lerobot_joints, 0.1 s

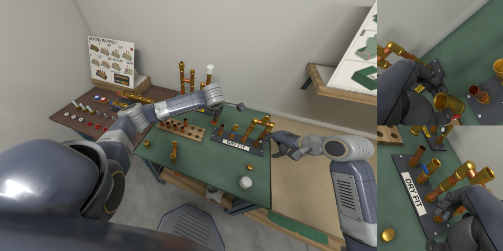R joints 59 46 -62 106 57 -84 -11, 482 -202 954, 0 0 -100, 79 61 0, 39, tips 15 20 124, 24 74 126, 7 74 125, -10 40 66, -21 39 59. L joints 24 69 -74 89 37 -83 56, 574 62 968, -1 0 -100, -100 3 1, 21, tips 16 -29 124, 24 -66 125, 6 -66 126, -10 -43 56, -22 -42 51. Torso joints 589. Base. Head 22 51. Camera 105 28 1445, 59 24 -78, 37 -93 0
{"right_j1.pos": 58.7, "right_j2.pos": 46.5, "right_j3.pos": -62.4, "right_j4.pos": 106.1, "right_j5.pos": 56.5, "right_j6.pos": -84.4, "right_j7.pos": -11.4, "right_grip.pos": 41, "right_thumb_x.pos": 15.5, "right_thumb_y.pos": 20.1, "right_thumb_z.pos": 124.2, "right_index_x.pos": 23.9, "right_index_y.pos": 73.9, "right_index_z.pos": 125.7, "right_middle_x.pos": 6.6, "right_middle_y.pos": 74.1, "right_middle_z.pos": 125.2, "right_ring_x.pos": -9.8, "right_ring_y.pos": 40.4, "right_ring_z.pos": 65.6, "right_little_x.pos": -21.2, "right_little_y.pos": 38.8, "right_little_z.pos": 59.3, "left_j1.pos": 23.5, "left_j2.pos": 68.7, "left_j3.pos": -74.2, "left_j4.pos": 88.7, "left_j5.pos": 37.0, "left_j6.pos": -83.4, "left_j7.pos": 55.6, "left_grip.pos": 22, "left_thumb_x.pos": 15.7, "left_thumb_y.pos": -29.3, "left_thumb_z.pos": 124.0, "left_index_x.pos": 23.5, "left_index_y.pos": -65.8, "left_index_z.pos": 125.2, "left_middle_x.pos": 6.5, "left_middle_y.pos": -65.5, "left_middle_z.pos": 125.6, "left_ring_x.pos": -10.4, "left_ring_y.pos": -43.3, "left_ring_z.pos": 55.6, "left_little_x.pos": -22.0, "left_little_y.pos": -41.8, "left_little_z.pos": 50.7, "t1.pos": 589.4, "forward.pos": 0.0, "left.pos": 0.0, "turn_left.pos": 0.0, "pan.pos": 21.8, "tilt.pos": 50.7}

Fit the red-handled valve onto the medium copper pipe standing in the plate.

{"right_j1.pos": 58.8, "right_j2.pos": 46.4, "right_j3.pos": -62.4, "right_j4.pos": 106.2, "right_j5.pos": 56.5, "right_j6.pos": -84.4, "right_j7.pos": -11.4, "right_grip.pos": 40, "right_thumb_x.pos": 15.6, "right_thumb_y.pos": 20.0, "right_thumb_z.pos": 124.2, "right_index_x.pos": 23.8, "right_index_y.pos": 73.8, "right_index_z.pos": 125.8, "right_middle_x.pos": 6.6, "right_middle_y.pos": 74.1, "right_middle_z.pos": 125.2, "right_ring_x.pos": -9.8, "right_ring_y.pos": 40.5, "right_ring_z.pos": 65.4, "right_little_x.pos": -20.9, "right_little_y.pos": 38.7, "right_little_z.pos": 59.2, "left_j1.pos": 14.3, "left_j2.pos": 70.5, "left_j3.pos": -73.7, "left_j4.pos": 81.6, "left_j5.pos": 32.9, "left_j6.pos": -88.7, "left_j7.pos": 67.2, "left_grip.pos": 7, "left_thumb_x.pos": 17.3, "left_thumb_y.pos": -47.0, "left_thumb_z.pos": 118.0, "left_index_x.pos": 22.8, "left_index_y.pos": -57.2, "left_index_z.pos": 122.4, "left_middle_x.pos": 6.2, "left_middle_y.pos": -56.3, "left_middle_z.pos": 122.3, "left_ring_x.pos": -10.6, "left_ring_y.pos": -43.0, "left_ring_z.pos": 55.6, "left_little_x.pos": -21.3, "left_little_y.pos": -41.0, "left_little_z.pos": 51.5, "t1.pos": 589.7, "forward.pos": 0.0, "left.pos": 0.1, "turn_left.pos": 0.0, "pan.pos": 21.8, "tilt.pos": 50.7}
